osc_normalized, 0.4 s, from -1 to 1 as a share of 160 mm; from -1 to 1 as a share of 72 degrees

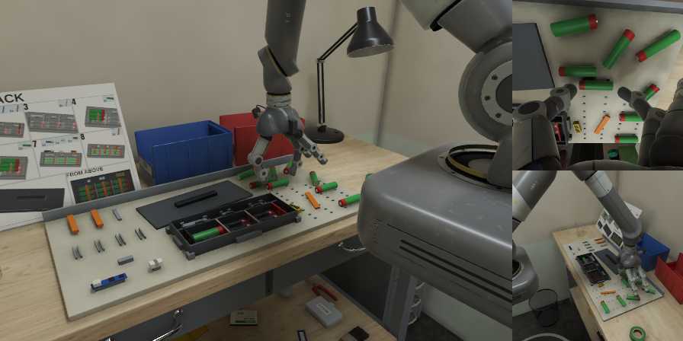R 573 -104 55, 0 -3 -100, -12 -99 3, 69, tips 0 -47 176, 30 124 157, 0 45 178, -30 124 157. Base. Camera -79 515 436, 71 -59 -39, -64 -77 1

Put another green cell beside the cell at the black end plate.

[0.000, 0.005, -0.085, 0.000, 0.001, -0.007, 0.15, 0.000, 0.025, 0.000, 0.000, 0.000, 0.000, 0.000, -0.027, 0.000, 0.000, 0.000, 0.000, 0.000, 0.000, 0.000]
